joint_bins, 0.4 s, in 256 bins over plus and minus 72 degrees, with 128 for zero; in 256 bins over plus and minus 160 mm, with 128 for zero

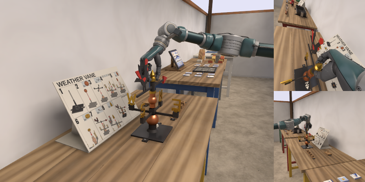R joints 96 17 -79 47 101 -69 -7, 722 -9 254, -12 15 -98, 78 63 0, 22, tips 15 27 125, 24 64 126, 6 65 126, -10 40 66, -21 39 60. Torso joints 610. Base. Camera 572 777 429, 26 -93 -28, -96 -26 -2

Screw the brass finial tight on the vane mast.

138 136 107 161 93 136 221 14 130 135 125 127 123 126 127 124 125 128 128 126 128 128 126 127 128 128 128
